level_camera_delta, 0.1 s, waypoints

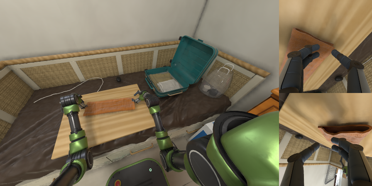R -44 635 555, -67 64 37, -22 31 -93, 30, tips 0 -24 145, 12 23 147, -12 23 147. L -475 638 482, -2 95 31, -61 -25 75, 31, tips 0 25 145, 12 -23 147, -12 -23 146. Base. Head -18 46. Camera 722, 0 72 69, 100 0 0

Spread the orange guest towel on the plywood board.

R534492512500499500501t500499500i500500500m500500500 L467483490500501500500t500501500i500500500m500500500 B500501500 E502500
